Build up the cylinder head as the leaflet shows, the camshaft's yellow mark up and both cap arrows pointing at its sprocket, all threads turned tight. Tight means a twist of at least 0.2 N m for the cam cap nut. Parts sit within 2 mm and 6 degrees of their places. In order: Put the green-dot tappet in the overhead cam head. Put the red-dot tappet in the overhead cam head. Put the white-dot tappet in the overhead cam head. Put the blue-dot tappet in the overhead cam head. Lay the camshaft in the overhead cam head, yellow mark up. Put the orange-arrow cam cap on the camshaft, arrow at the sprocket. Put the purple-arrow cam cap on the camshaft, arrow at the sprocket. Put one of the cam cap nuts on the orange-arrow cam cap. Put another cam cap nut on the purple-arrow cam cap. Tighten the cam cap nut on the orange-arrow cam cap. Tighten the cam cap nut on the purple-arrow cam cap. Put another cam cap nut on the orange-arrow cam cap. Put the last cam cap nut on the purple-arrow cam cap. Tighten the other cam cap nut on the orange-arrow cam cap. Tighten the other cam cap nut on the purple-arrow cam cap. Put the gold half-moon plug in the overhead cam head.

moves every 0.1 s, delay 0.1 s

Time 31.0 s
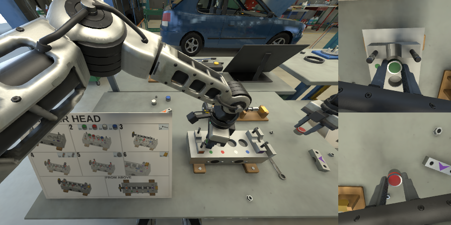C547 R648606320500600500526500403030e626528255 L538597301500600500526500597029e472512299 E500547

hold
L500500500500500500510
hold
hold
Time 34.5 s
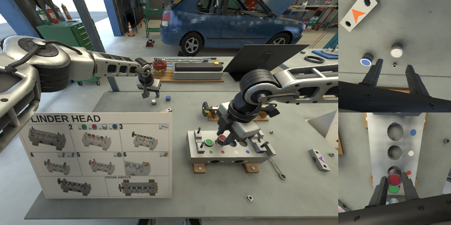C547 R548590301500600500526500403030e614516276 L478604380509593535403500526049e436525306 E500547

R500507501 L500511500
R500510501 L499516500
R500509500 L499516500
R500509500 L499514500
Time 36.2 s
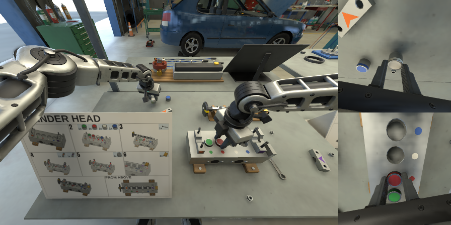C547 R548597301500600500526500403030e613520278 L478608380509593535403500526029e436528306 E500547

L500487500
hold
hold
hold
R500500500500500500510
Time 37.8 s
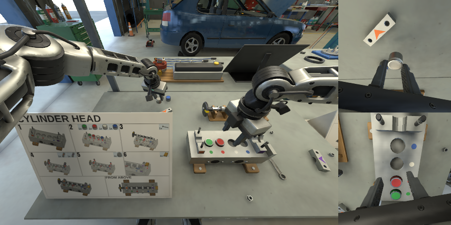C547 R558587303500600500526500403051e620518268 L489602370513594532408499539029e436520306 E500547

R554482509 L545488457498516501500e516482498
R557488509 L546488457498517501500
R559493509 L546488457498517500500
R558495510 L546488457499516499500
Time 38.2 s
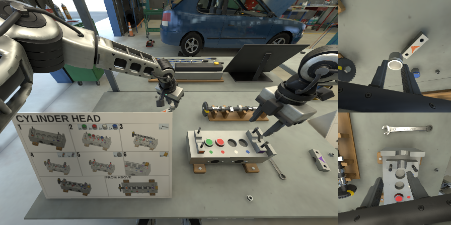C547 R581579306499600500526500403051e627521251 L508596352518595526420499560029e442513305 E500547

R557495510 L546488458500516499500
R555496509 L546487458500516499500
R544497507 L546488457499517499500
R530498505 L546489457500517499500
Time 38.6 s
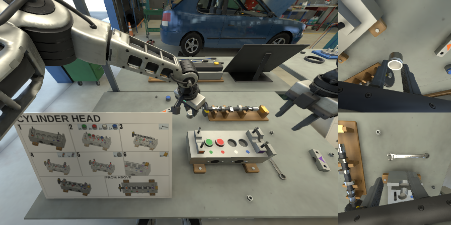C547 R607577310499600500526500403051e629526241 L530591331525595519439500579029e454509303 E500547

R515499502 L545490457501516499500
R505500501 L546491457501516498500
L545495458501516498500
L542499461501515498500e532504490
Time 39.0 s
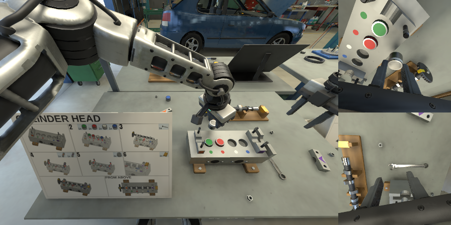C547 R613576311500600500526500403051e629526241 L550587312531594513460500592029e467509300 E500547

L531505471501511498500e525505492
R500500500 L519508482500507498500e517506495
L508507493e507504498
Le502503500
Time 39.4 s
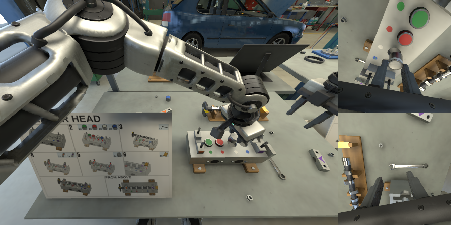C547 R613576311500600500526500403051e629526241 L561589301534593509474500597029e475511297 E500547

L500500500500500500500
hold
L500501500
L500505500
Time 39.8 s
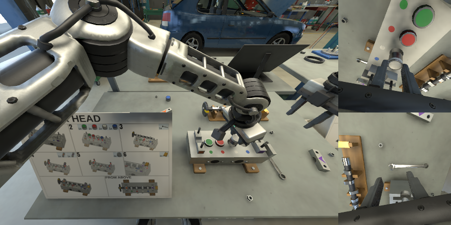C547 R613576311500600500526500403051e629526241 L562589301535593509474500597029e475512298 E500547

L500509501e500511503
L500510501e498514504
L500509501e499512503
L500510500e499510502
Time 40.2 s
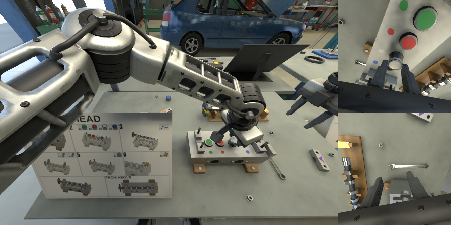C547 R613576311500600500526500403051e629526241 L562593301535593509474500597029e475515298 E500547

L500512500e499511502
L500509500e501508501
Le500502500
hold
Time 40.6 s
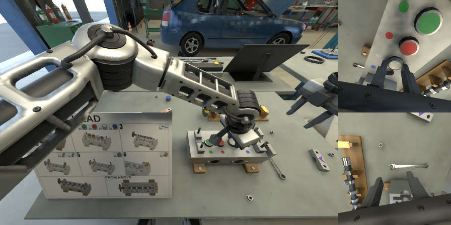C547 R613576311500600500526500403051e629526241 L562596302535593509474500597029e475519299 E500547

hold
L500501500500500500510
hold
hold
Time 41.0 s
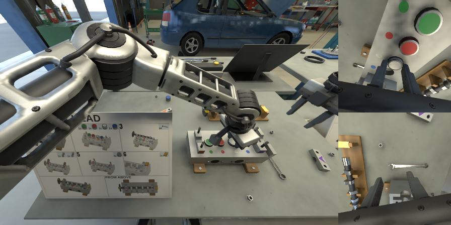C547 R613576311500600500526500403051e629526241 L562596302535593509474500597040e475519299 E500547

hold
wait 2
R491502507501503501500 L496489500
R479504514503507502500 L491476500500500501510
R464507524505512503500e495488521 L476467502500500502500
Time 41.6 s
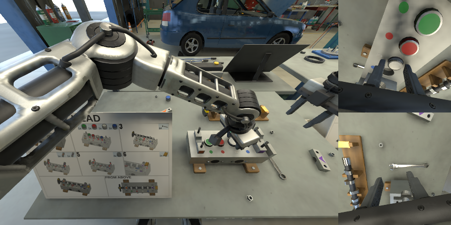C547 R610577313499600501523501403051e629525244 L560593302535593509474500597040e473516300 E500547

R453509532506516504500 L461463503499500503500
R446509536506517505500 L452461504499500503500
R444510537506518506500 L449462504499500504500
R444510538507518507500 L449462503498500504500
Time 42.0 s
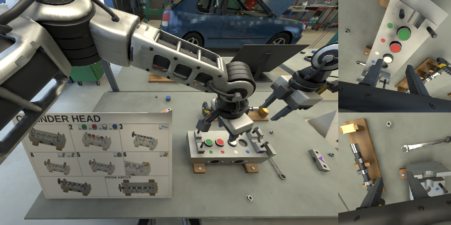C547 R593580325495600509503509400051e626521254 L547580303532594509474500597049e460507301 E500547

R444510538507518508500 L449462503498500504500
R444510538506518508500e474493542 L448462504499501504500
R444510538506518508500 L448462504499501505500
R444510538506518509500 L447464503498500505500
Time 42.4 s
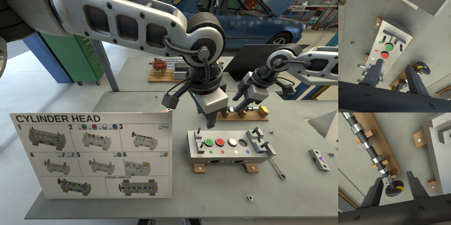C547 R570585341489598519476516404051e617518272 L525564304527596508474499597049e439498300 E500547

R444510538505518510500 L446467503498500504500
R445511538505517510500 L442476504498500505500
R445513537505517510500 L438486505498500505500
R445515537505517510500e456510531 L435494505498500505500
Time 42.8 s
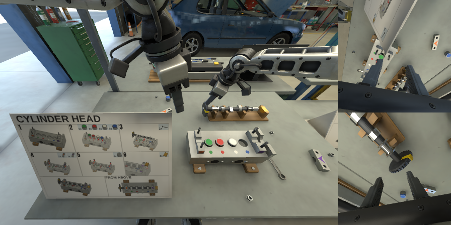C547 R543590359482593531447517417051e598521292 L499549306520598506474500597049e414496291 E500547

R445516538505517510500 L434498505499500505500e453510474
R446516537504516511500 L434500504499500506500e457511472
R446516537504516512500 L435500504498500506500e460513471
R447517537504515512500 L435500505498500505500e464516470
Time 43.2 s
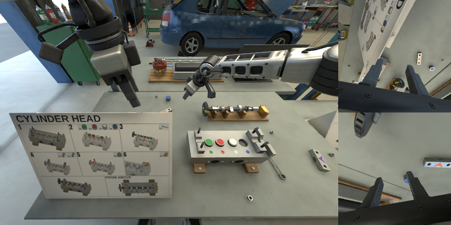C547 R523596372477589539429512431051e583525301 L475548308514599505474499597049e399499283 E500547

R450516535503514511500 L434500505498500505500e467517469
R461512527502512509500 L434500505498500505500e472517469
R473508519502508507500 L435500505498500506500e475517470
R487504511502504504500 L436500504498500506500e479517472
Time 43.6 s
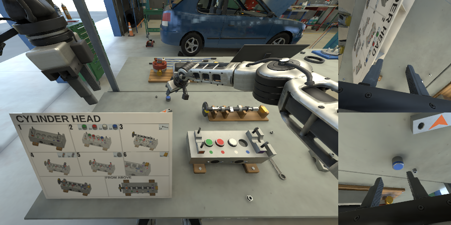C547 R502602386473584547415502447051e560536306 L447548310508600502474500597049e384506269 E500547

L438500504499500505500e484515475
L450500504499500504500
L465500503499500503500
L481501502
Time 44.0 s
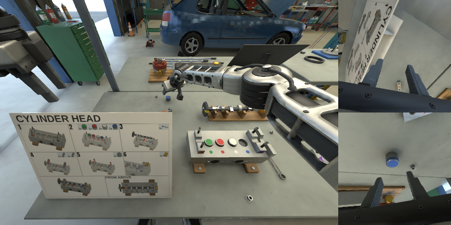C547 R499603389471582550413500450051e556538306 L421547312502600501474500597049e376513258 E500547

hold
L499500500500500501500
R500500500
R500501500
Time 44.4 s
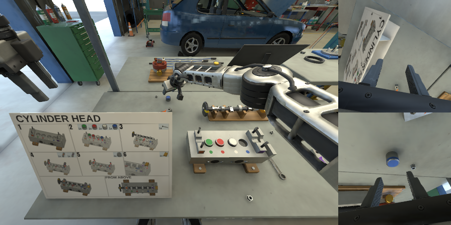C547 R499603389471582550413500450051e556538306 L418547312500600500474500597049e376514257 E500547

R499507500
R499514499
R499517499
R500516500
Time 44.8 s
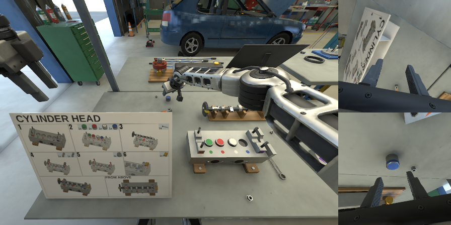C547 R499607389471582550413500450051e554541305 L418547312500600500474500597049e376514257 E500547

R500514500
R500511500
R500506500
R500502500
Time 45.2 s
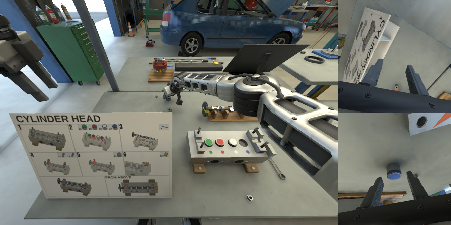C547 R499612389471582550413500450051e552544305 L418547312500600500474500597049e376514257 E500547

hold
hold
R500500500500500500460
R500500500500500500460
R500500500500500500463
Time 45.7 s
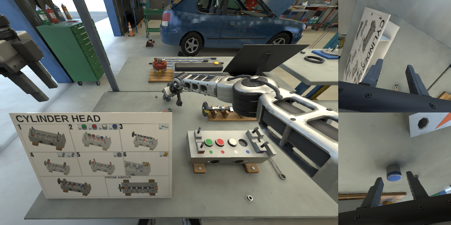C547 R499613389471582550413500450030e552544304 L418547312500600500474500597049e376514257 E500547

hold
R500499500
R500492500
R500483500
R501478500
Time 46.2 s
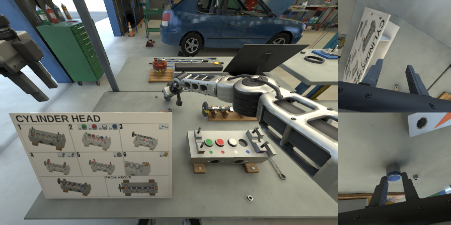C547 R499612389471582550413500450030e553544305 L418547312500600500474500597049e376514257 E500547

R500480500
R500488500
hold
hold
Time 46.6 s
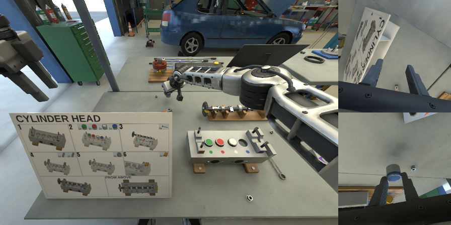C547 R499604389471582550413500450030e555539306 L418547312500600500474500597049e376514257 E500547

hold
R507497492500497499500
R516494481499494499500
R527490469498490498500
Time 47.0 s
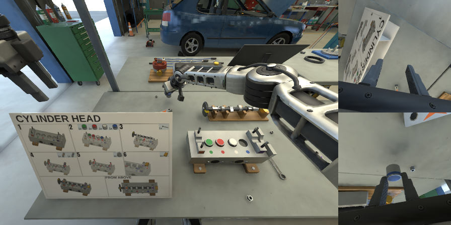C547 R502603385470582548415501447030e562536305 L418547312500600500474500597049e376514257 E500547

R535488458497486498500
R540486451497483497500
R541486449497482498500
R541486449497482498500
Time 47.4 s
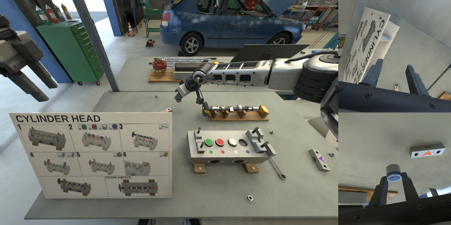C547 R517597366464585538429502429030e588528298 L418547312500600500474500597049e376514257 E500547

R541486449497482499500
R541485449498482499500e550493462
R541486449498482500500e546496458
R541487449499481501500e542497453
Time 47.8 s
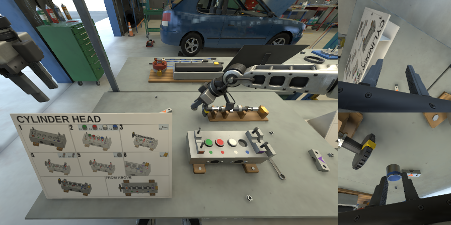C547 R533593347457586528447501415030e605527287 L418548312500600500474500597049e376514257 E500547

R541488449499481501500 Le501503501
R541488448499482502500
R541487448500482502500
R542490448500482503500
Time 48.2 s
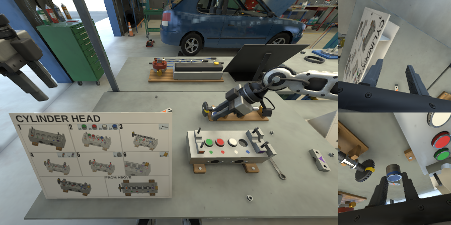C547 R550587325450585515470500404030e622525266 L418547312500600500474500597049e376513257 E500547

R541489450500482504500
R538493453500483504500
R532498460500486503500
R519509476500491502500
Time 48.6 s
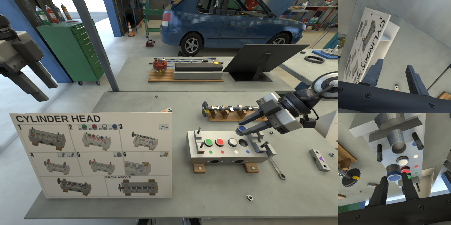C547 R566583305444582503494500400030e629529241 L418547312500600500474500597049e376514257 E500547

R507519491
R501516499
hold
hold
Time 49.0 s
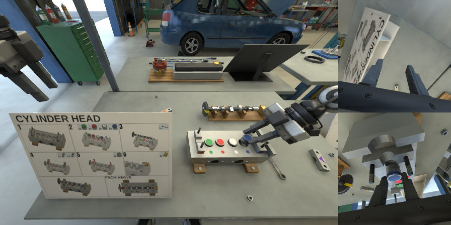C547 R570589301442582500500500400030e630530236 L418547312500600500474500597049e376514257 E500547

hold
R500505500
R500509500
R500510500
R500508500
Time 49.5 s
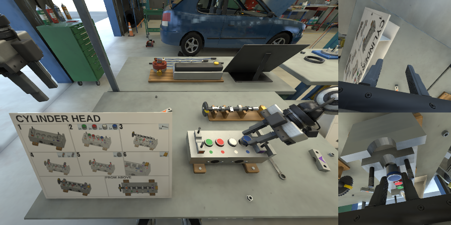C547 R570590301442582500500500400030e630530236 L418547312500600500474500597049e376514257 E500547

R500511500
R500513500
R501511500
hold
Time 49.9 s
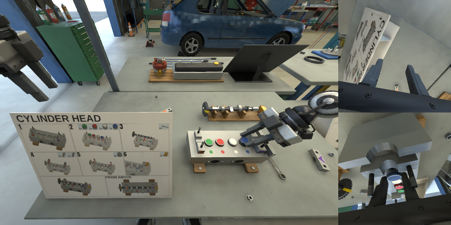C547 R570594301444583500500500400030e630531238 L418548312500600500474500597049e376514258 E500547

hold
R502500500
R502493500
R502486500
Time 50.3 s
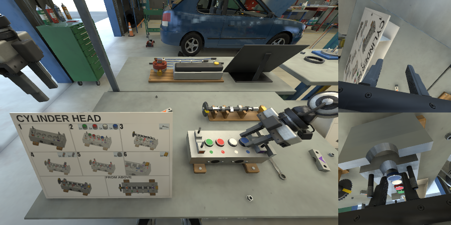C547 R569594301444583500500500400030e630531237 L418548312500600500474500597049e376514257 E500547

R502482500
R500489500
hold
R500499500
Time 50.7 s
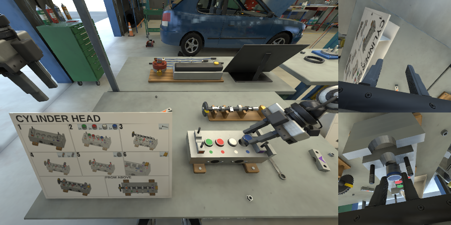C547 R570588301442582500500500400030e630530236 L418547312500600500474500597049e376514257 E500547

hold
R500500500
R500505500
R500509500
R500510500
R500509500
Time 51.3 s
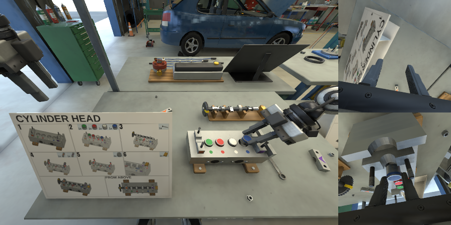C547 R570590301442582500500500400030e630530236 L418547312500600500474500597049e376514257 E500547

R500511500
R500513500
R501510500
hold
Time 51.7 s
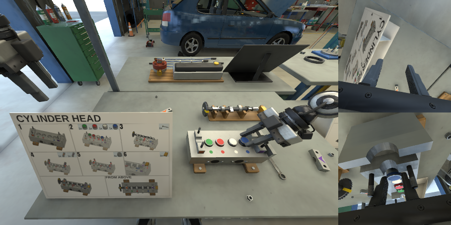C547 R569594301443582500500500400030e630531238 L418547312500600500474500597049e376514258 E500547

hold
R502500500
R502493500
R502486500
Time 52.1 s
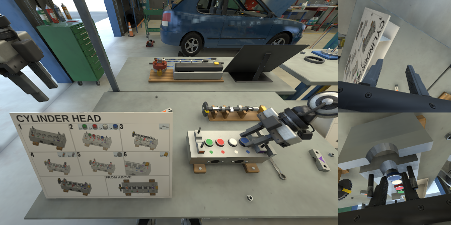C547 R569594301443582500500500400030e630531237 L418548312500600500474500597049e376514257 E500547

R502481499
R500488499
hold
hold
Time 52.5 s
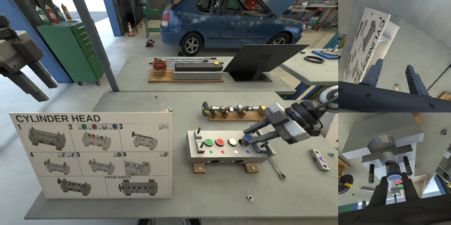C547 R570588301443582500500500400030e630530236 L418547312500600500474500597049e376514257 E500547

hold
R500505501
R500510501
R500510501
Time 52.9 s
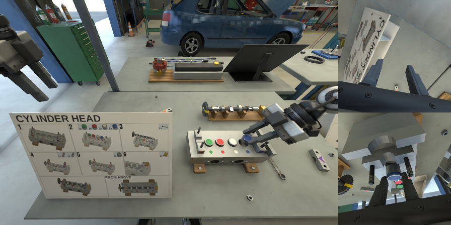C547 R570590301442582500500500400030e630530236 L418547312500600500474500597049e376514257 E500547

R500509500
R500511500
R500513500
R501510500
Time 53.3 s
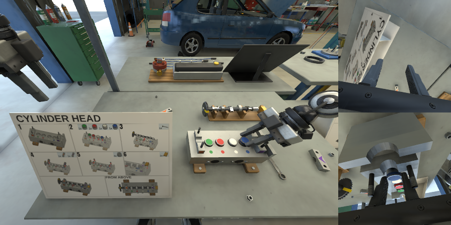C547 R569594301443582500500500400030e630531238 L418547312500600500474500597049e376514257 E500547

hold
hold
R502500500
R502493500
R502486500
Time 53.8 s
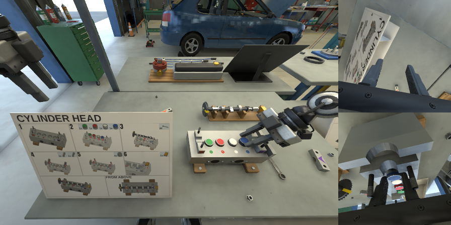C547 R569594301443582500500500400030e630531238 L418548312500600500474500597049e376514257 E500547

R501482500
R500489500
hold
R500499500
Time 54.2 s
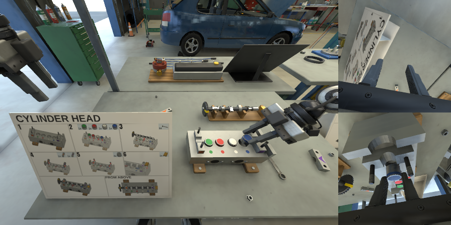C547 R570589301443582500500500400030e630530236 L418547312500600500474500597049e376514257 E500547

hold
hold
hold
R500489500499502499500
R500478500497506497500
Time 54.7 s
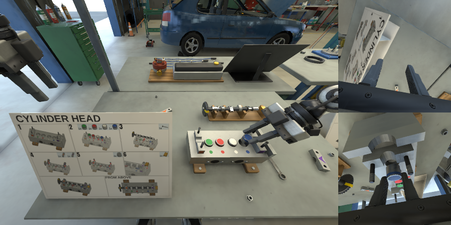C547 R569587301443582500499500400030e630530236 L418547312500600500474500597049e376514257 E500547

R500474500491516492500
R500477500486528487500
R501482501484535484500
R501487501485539484500
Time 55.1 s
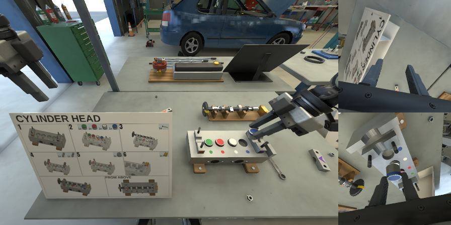C547 R570577301458591503463486408030e630529238 L418547312500600500474500597049e376514257 E500547

R501493500487541484500
R501498500490542485500e497492517 Le500501500
R501500500493543485500
R502499500496544485500
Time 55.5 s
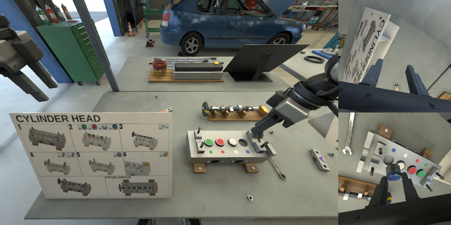C547 R570575301480598506419487443030e629527243 L418547312500600500474500597049e376514257 E500547

R501500500499544486500
R501500500501544487500
R502499500504544487500
R502499500507543487500e488488528
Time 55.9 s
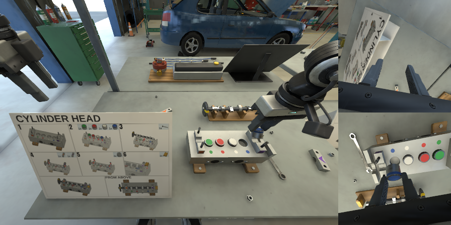C547 R571575301509599511401508511030e626523255 L418547312500600500474500597049e376514257 E500547

R501503500510543487500
R501507500513543488500
R501510500516542489500
R501511500518540489500
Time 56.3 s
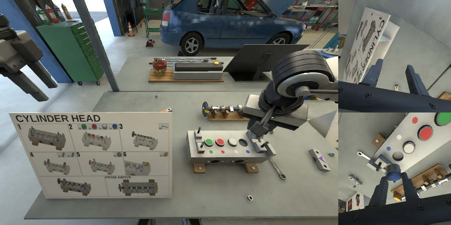C547 R572577301532594514424517563030e621520265 L418547312500600500474500597049e376514257 E500547

R500514500519537490500e477495533
R501517500519532491500e476496530
R501520500513521494500e484503521
R500523500506510498500e492509512
